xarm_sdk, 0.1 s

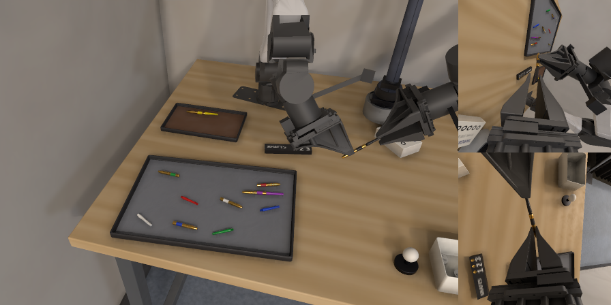R 330 -36 913, 13 60 -79, 81 39 44, 6. L 292 19 933, 35 -80 -49, 14 -48 87, 16. Camera 958 12 1398, -69 -33 -64, -43 90 0
right.set_servo_cartesian([330.2, -35.6, 912.8, 150.9, -25.8, 129.6])
right.set_gripper_position(62)
left.set_servo_cartesian([292.2, 19.4, 932.8, 119.6, -3.3, 21.9])
left.set_gripper_position(184)

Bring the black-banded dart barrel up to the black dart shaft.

right.set_servo_cartesian([330.1, -35.5, 912.9, 150.9, -25.8, 129.6])
right.set_gripper_position(9)
left.set_servo_cartesian([292.3, 18.9, 933.7, 116.7, 13.5, 30.7])
left.set_gripper_position(179)
